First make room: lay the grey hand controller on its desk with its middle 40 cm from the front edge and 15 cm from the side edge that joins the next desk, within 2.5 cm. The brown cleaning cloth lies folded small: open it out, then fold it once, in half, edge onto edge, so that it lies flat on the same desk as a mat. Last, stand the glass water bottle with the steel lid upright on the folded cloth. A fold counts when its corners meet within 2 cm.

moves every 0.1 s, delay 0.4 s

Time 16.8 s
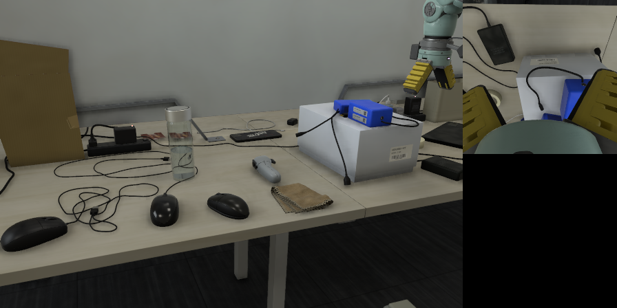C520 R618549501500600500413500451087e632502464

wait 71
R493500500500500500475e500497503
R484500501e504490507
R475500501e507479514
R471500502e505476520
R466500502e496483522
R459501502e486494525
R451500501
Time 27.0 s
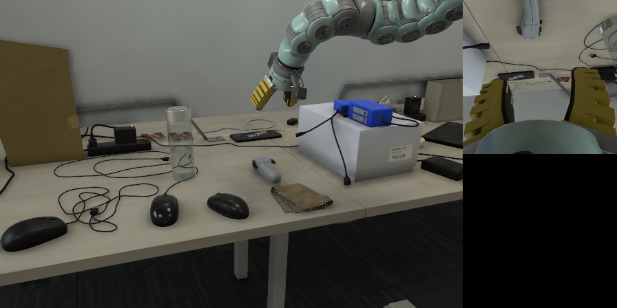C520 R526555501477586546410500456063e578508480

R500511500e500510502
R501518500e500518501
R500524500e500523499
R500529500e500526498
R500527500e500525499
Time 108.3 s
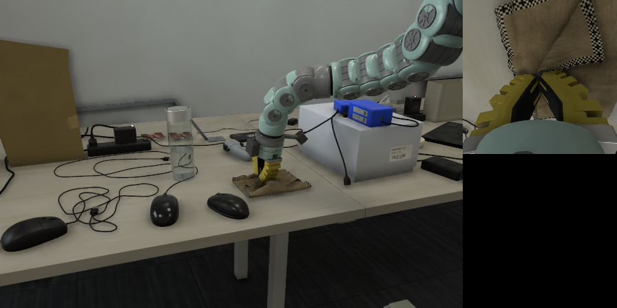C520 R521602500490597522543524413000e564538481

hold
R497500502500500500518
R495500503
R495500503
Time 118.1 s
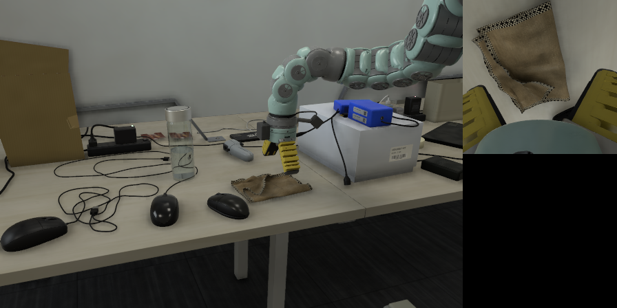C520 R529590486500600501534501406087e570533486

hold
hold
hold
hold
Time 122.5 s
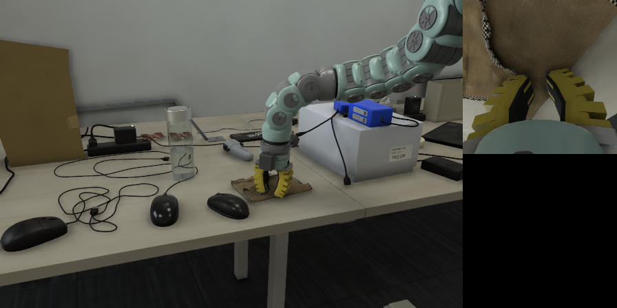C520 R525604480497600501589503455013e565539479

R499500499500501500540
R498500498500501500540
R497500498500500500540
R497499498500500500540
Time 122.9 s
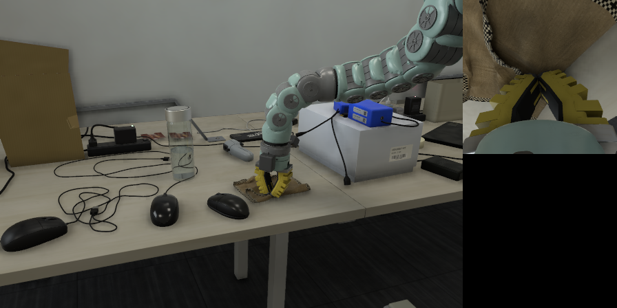C520 R525604480497600502589503455000e565539479

R497499498500500500540
R498500498500500500540
R498500498500500500540
R498500498500500500540
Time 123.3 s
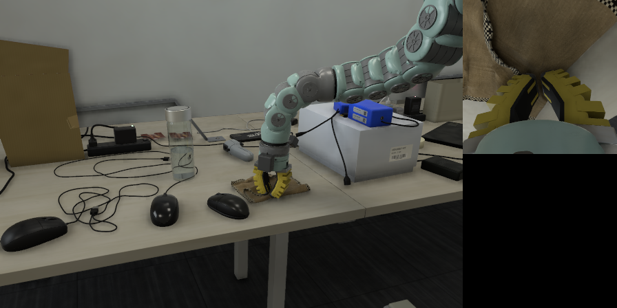C520 R524604480497600502589503455010e565539478

R497501498500500500540
R497501498500500500538
R497502499
R497502499
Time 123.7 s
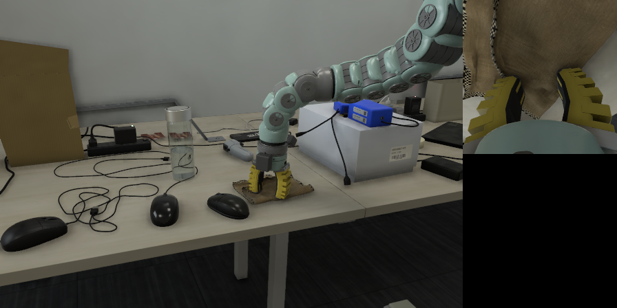C520 R523604479497600502589503454045e564539478

R497502498
R496502498
R495504500
R494505503
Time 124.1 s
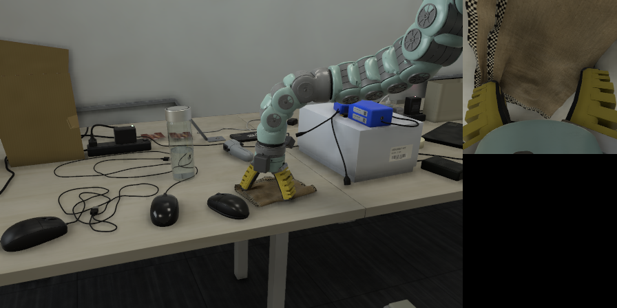C520 R522605478497600502589503454078e562539477

R495504503
R496501502
R495496502
R493489504
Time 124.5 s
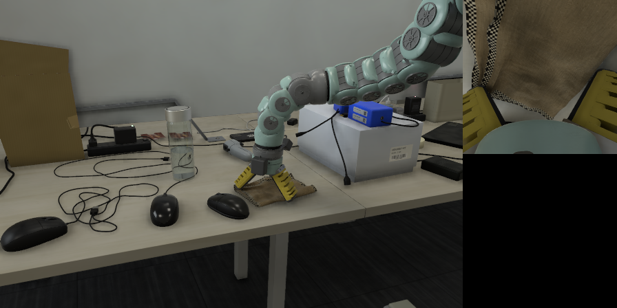C520 R520606478497600502589503454087e560540475

R495480504
R500474504500501500500
R506478503500507500500e508488513
R510485504499513499500
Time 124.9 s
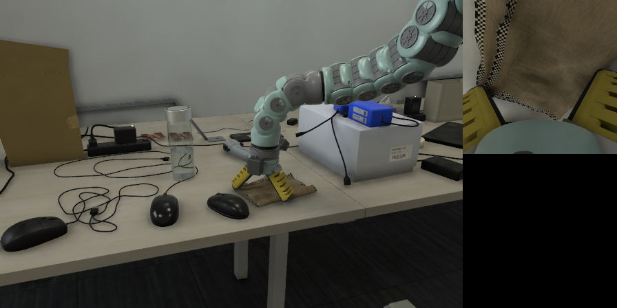C520 R518605479497600502589503454087e558539475

R513490503499518499500
R515491504499519499500
R517493504499519499500
R517493505499519499500
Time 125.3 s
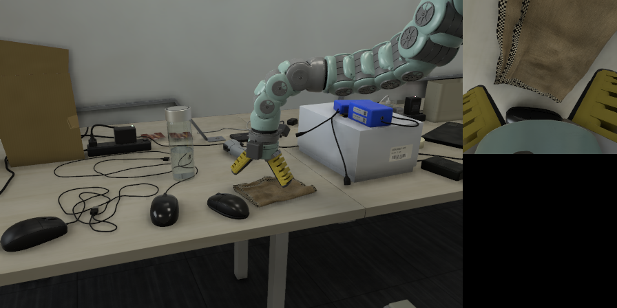C520 R519596481497600502585504447087e560534479

R516492505499519500500
R516492504499519499500
R517493504499519499500
R517493504499519499500
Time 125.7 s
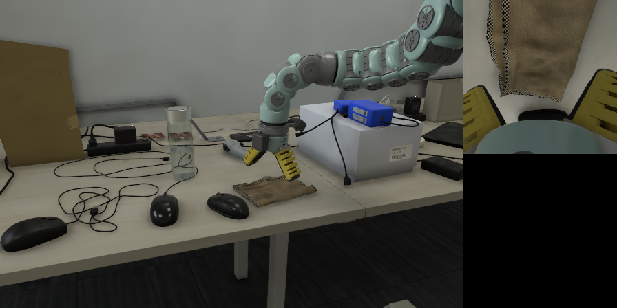C520 R526593482498600502568502427087e567533484

R516494505499517499500
R514495504499515499500
R508497502499509499500
R503498500
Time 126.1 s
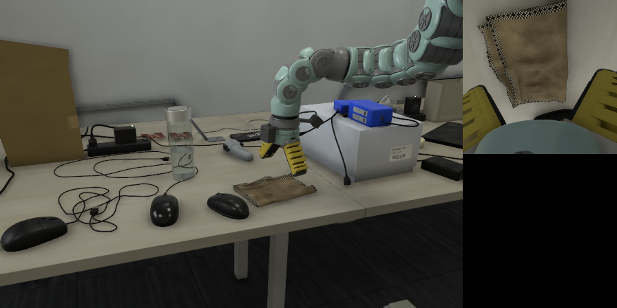C520 R531590484499600501549501413087e571532486

hold
R500500501500500500500
hold
hold
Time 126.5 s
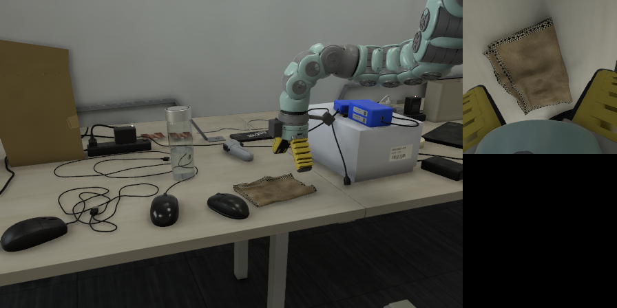C520 R536588485500600500533500406087e576532488

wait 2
R498504504501500500460
R497507509501500500460
R495509513501499501460
R495509514501499501500
R495510515
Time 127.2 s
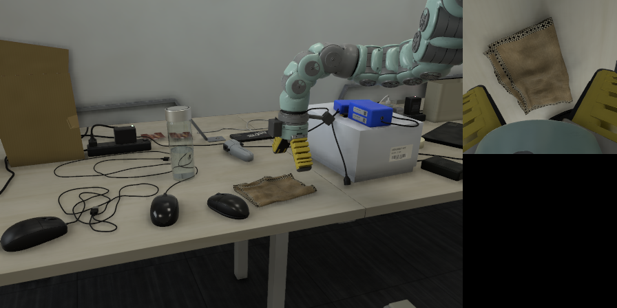C520 R536588485500600500533500406087e576532488

R495510514502500501460
R495511515502500501460
R495511514502499501460
R495511512
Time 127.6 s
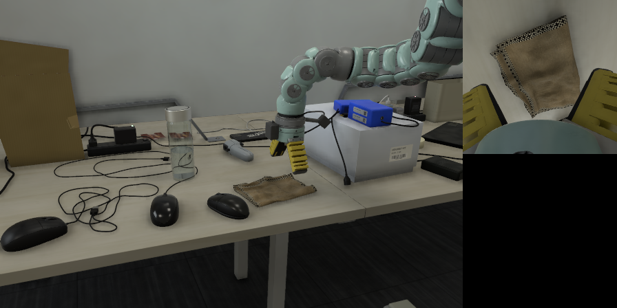C520 R534591490500600501534501406082e575533488

R496512510
R498513507
R499513504
R500512503
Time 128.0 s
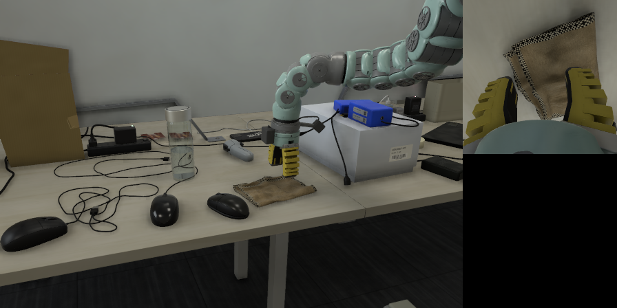C520 R532596496499600503534503406051e572534488

R501511502
R501507501
hold
hold
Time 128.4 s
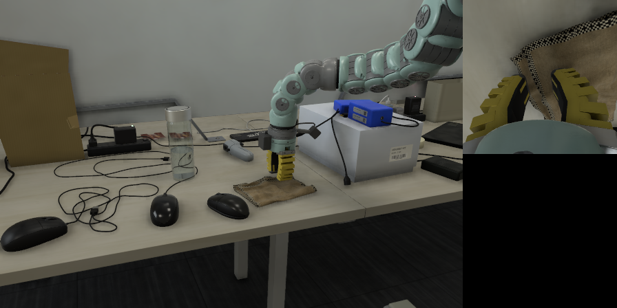C520 R531601499499600503534504406029e570536487

hold
hold
hold
R501501498500500500490
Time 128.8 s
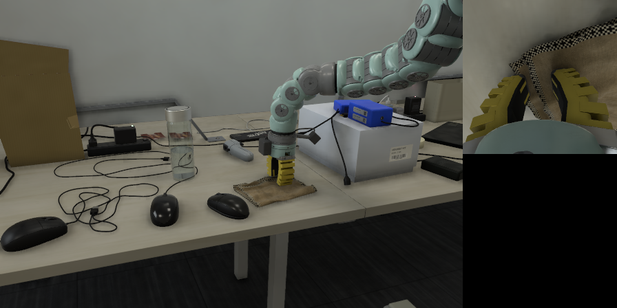C520 R531604499499600503535504406029e569538486

R502501495500500500490
R502502494500500500490
R502502494
R502502494
R502502494501500500490
R501502496501500500490
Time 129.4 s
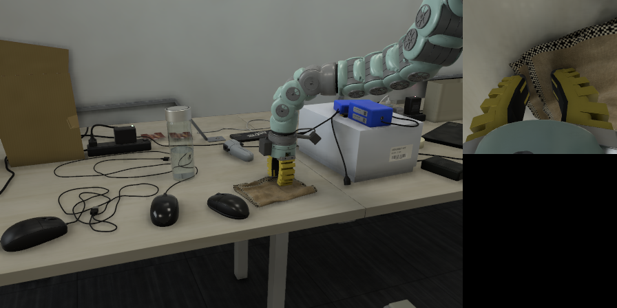C520 R532604499499600504534504406028e570538486

R500501498500500500492
R500501500500500500494
R500501500500500500495
hold
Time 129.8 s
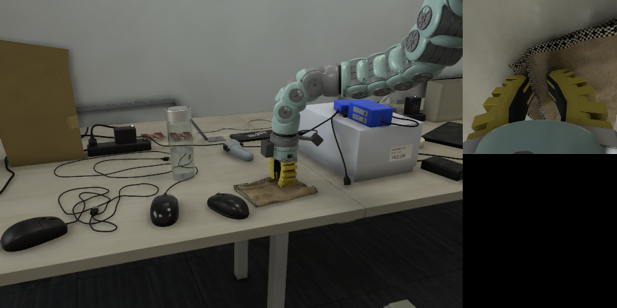C520 R532604496499600504534504406016e571539486

hold
hold
R499497501
R499493502
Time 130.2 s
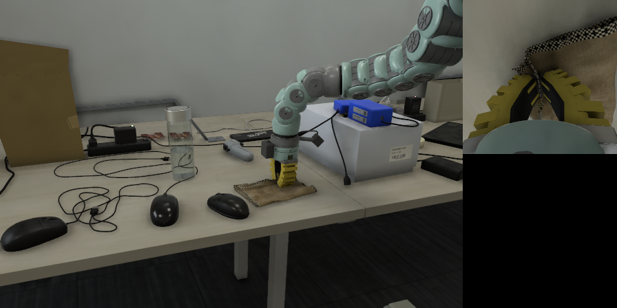C520 R533604496499600504535504406003e571539486

R498490502
R498490501
R499494500
hold
hold
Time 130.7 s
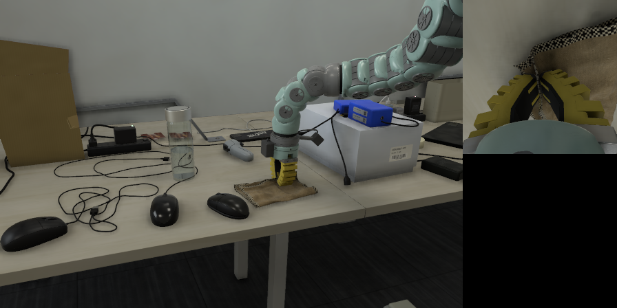C520 R532603496499600504535504406002e571538486

hold
hold
hold
hold
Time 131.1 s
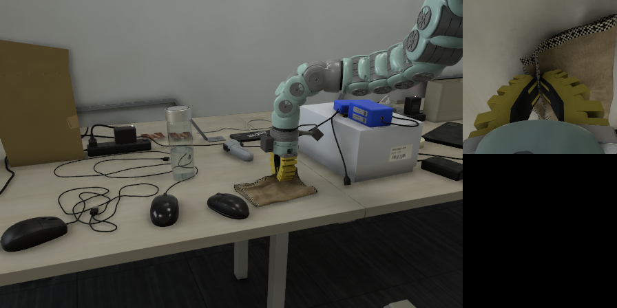C520 R532601496499600504534504406002e571537487

hold
R500504500499500500500
R501508499498500500500
R501510499498500499500
R502509499498500499500
hold
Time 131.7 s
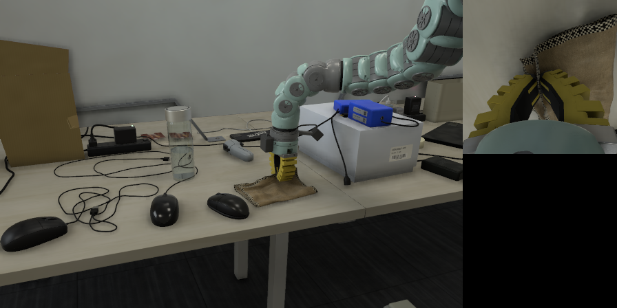C520 R532601496499600504534504406002e571537487

R501502499
hold
hold
R500500500
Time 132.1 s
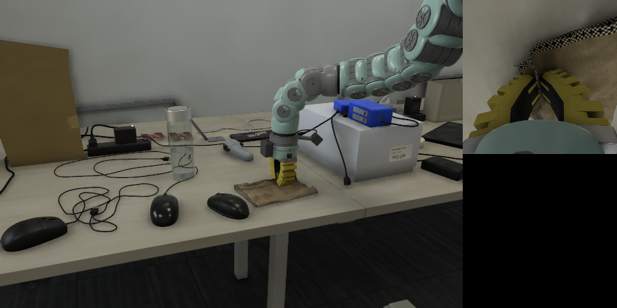C520 R533604496500600501535501406002e570539486

R500500500500500500533
hold
hold
hold
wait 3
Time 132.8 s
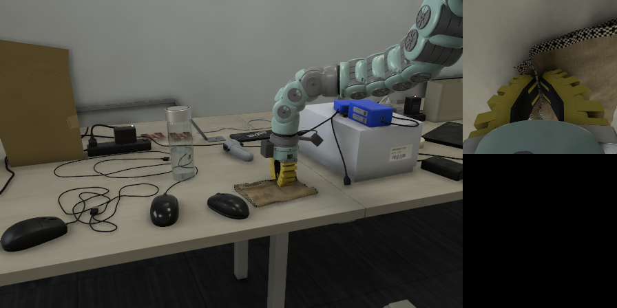C520 R533604496500600501535501406002e570539486

hold
hold
hold
hold
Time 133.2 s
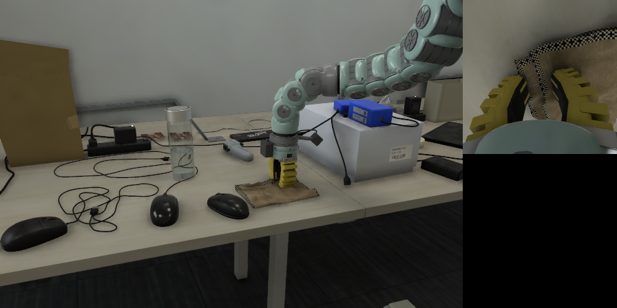C520 R532604496499600501535501406032e570539486

R500501501
R499501504
R498501506
R498500508
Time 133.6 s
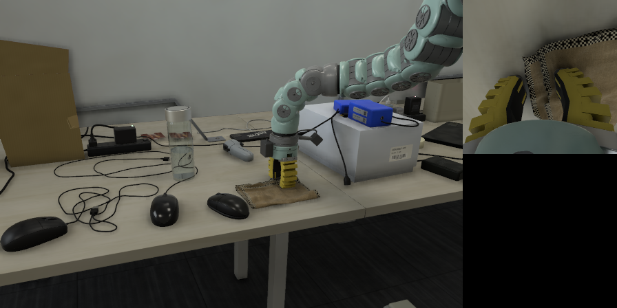C520 R532604496500600501535501406036e570539486

R498500508
R498500508
hold
R499500502
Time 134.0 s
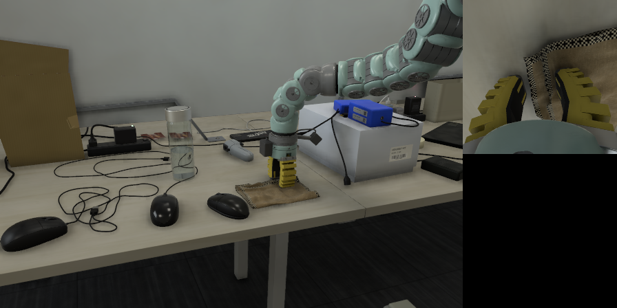C520 R532604497500600501535501406037e569538486

hold
hold
hold
hold
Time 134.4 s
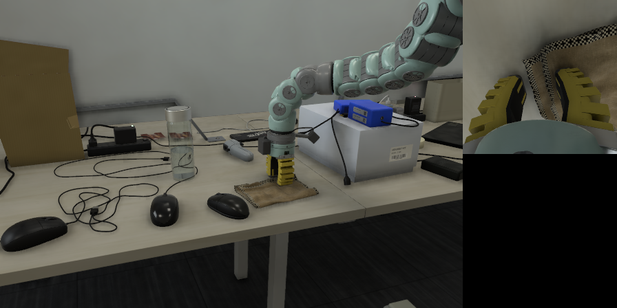C520 R531604500500600501534501406037e568538487

R499495500500498500483
R500490499499496500500
R501491497
R503497494e503496501
R502502493
R501503495
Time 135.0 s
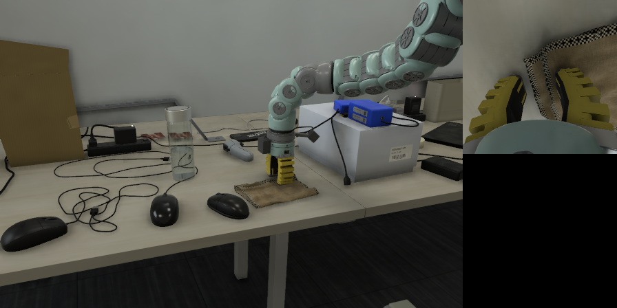C520 R531603500500600501536501407037e568537487

R501505498
R501506500
hold
hold
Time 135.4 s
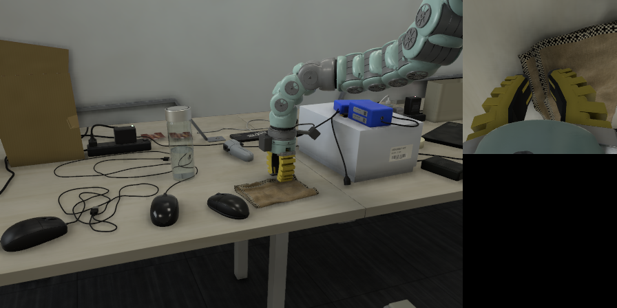C520 R531601498500600500538500407022e569536488

hold
hold
R500500500
R500500500500500500478
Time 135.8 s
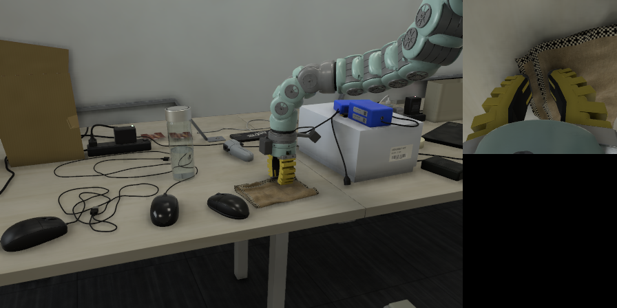C520 R532603498500600500538500407022e569537487

hold
R500501500
hold
hold
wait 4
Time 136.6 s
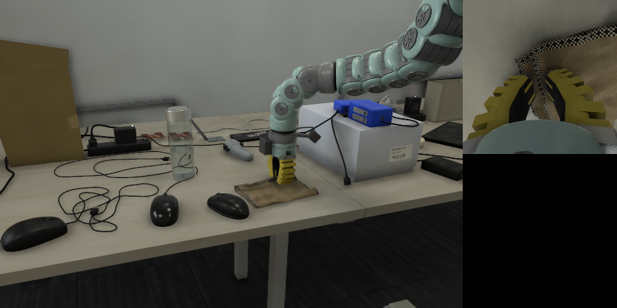C520 R532603498500600500538500407007e569537487

hold
R500501500
hold
hold
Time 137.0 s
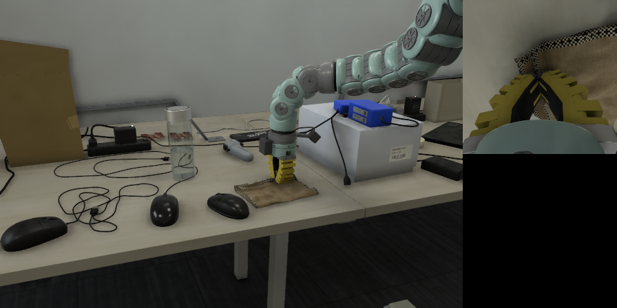C520 R532603498500600500538500407000e569537487

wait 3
R499495501
R497490503500501500500
R495491506500503500500
R494496507500505499500
R495499505500504499500
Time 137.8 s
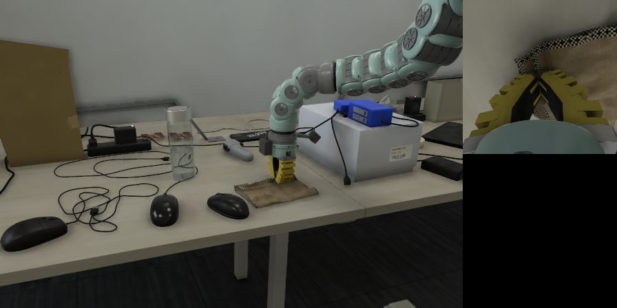C520 R532604498500600500538500407000e569537487

hold
hold
hold
hold
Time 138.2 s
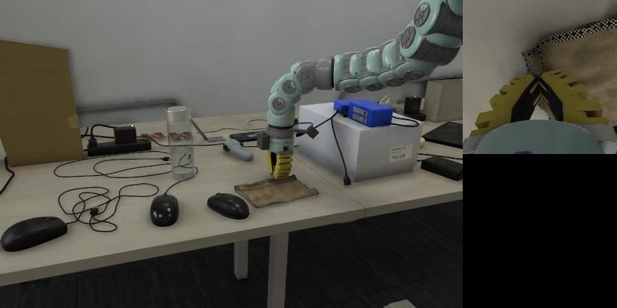C520 R530601500500600500534500406000e567535487

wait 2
R503499498503499501529
R506499496505498502500
R509500494507497503500
R509501493507496503500
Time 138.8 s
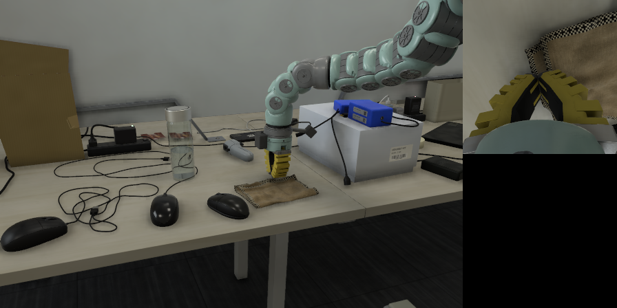C520 R529600500500600500533500406000e566535487

R507502492506496503500
R506505494504497502500
R503508497503499501500
R501509499
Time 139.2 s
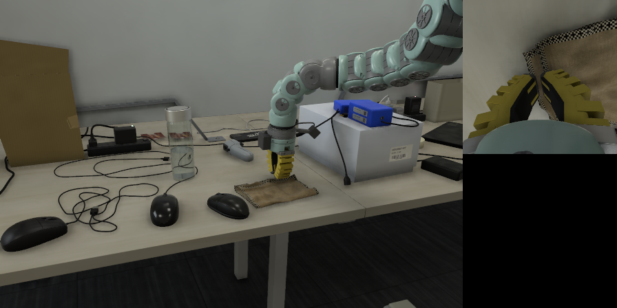C520 R531600499498600506535507407010e571536487

R500507500
hold
hold
hold
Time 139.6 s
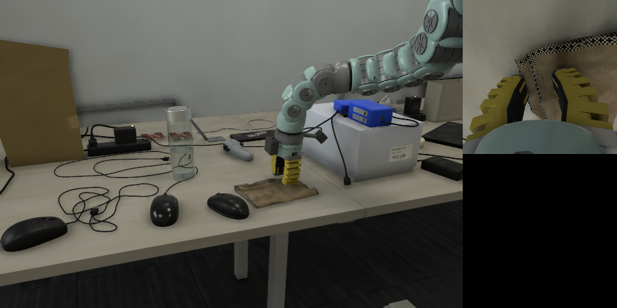C520 R534602497495599513539514409031e575537486

hold
R501501499500500500481
hold
R502502497
R503502496
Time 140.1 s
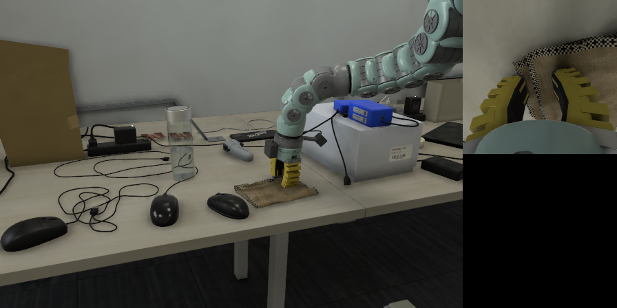C520 R534603497494599513539514409031e575538486

R503502496
R502502497
hold
hold
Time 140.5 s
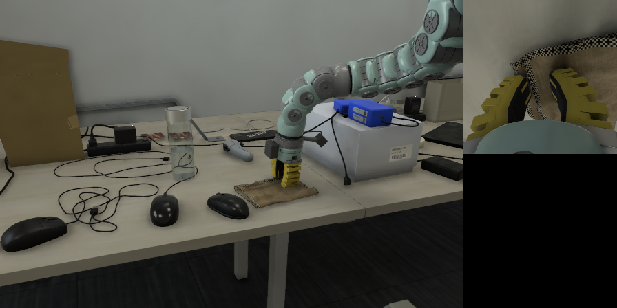C520 R534604496494599513539514409021e575538486

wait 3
R501501498500500500493
R501501497500500500493
R502502496500500500493
R502502495
R502502496500500500495
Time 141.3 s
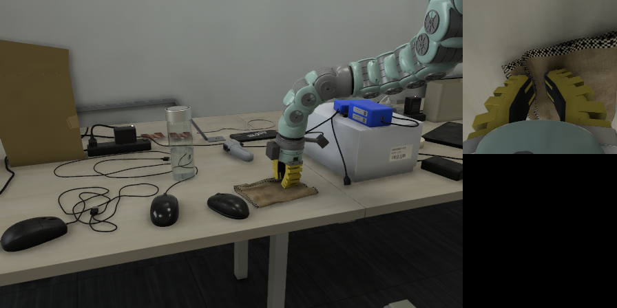C520 R534604495494599513539514409014e576538485

hold
hold
hold
hold
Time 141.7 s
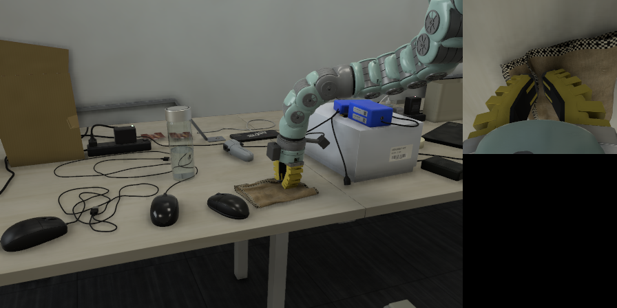C520 R535604494495599513539514409006e577538485

hold
R500498500496500499500
R499495501492501497500
R497492503491502496500
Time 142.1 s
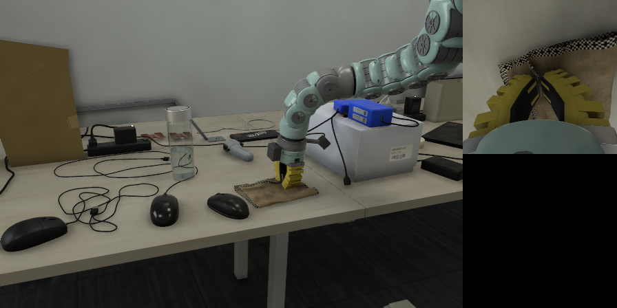C520 R535604493495599513539514409004e577538485

R496491502492503497500
R498494501495502498495
hold
hold
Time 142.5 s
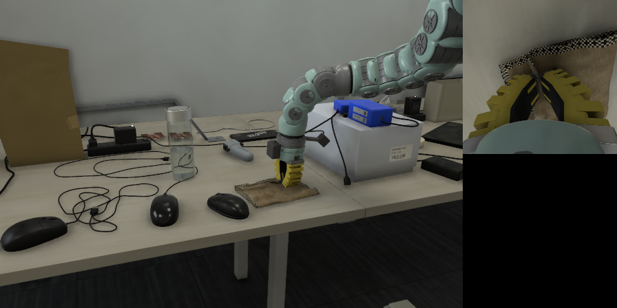C520 R535602494498600505538505407004e574537486

R500500500
hold
hold
hold
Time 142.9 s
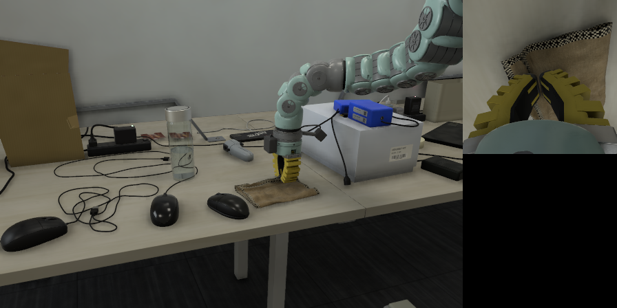C520 R534601494500600500536500407001e573537487

hold
hold
hold
hold
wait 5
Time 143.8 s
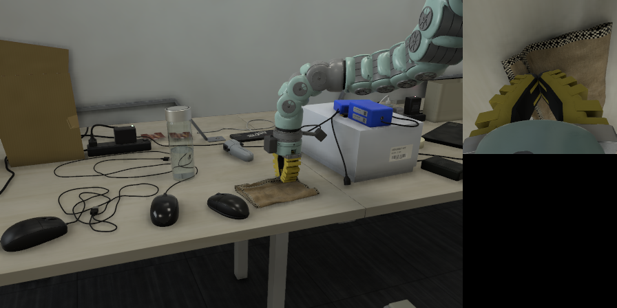C520 R534601494500600500536500407000e573537487

hold
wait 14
R500498503500495500518
R501496506500491500500
R500496509500492500500
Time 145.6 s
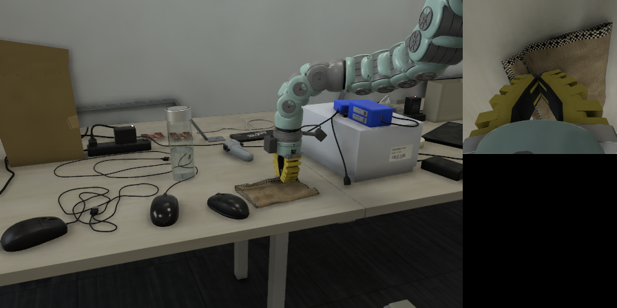C520 R534601494500600500536500407000e573537487

R500499508
hold
R499502501
R499504500
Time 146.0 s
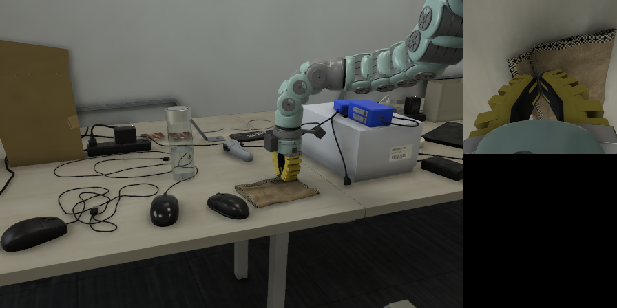C520 R535600496500600500544500410011e573536488

R500507500
R501509500
R501509500
hold
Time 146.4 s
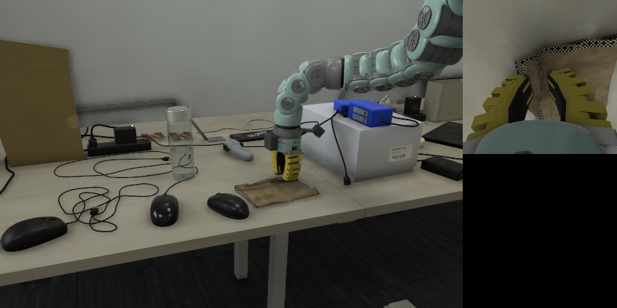C520 R534600497500600500544500410020e573536488

hold
hold
hold
hold
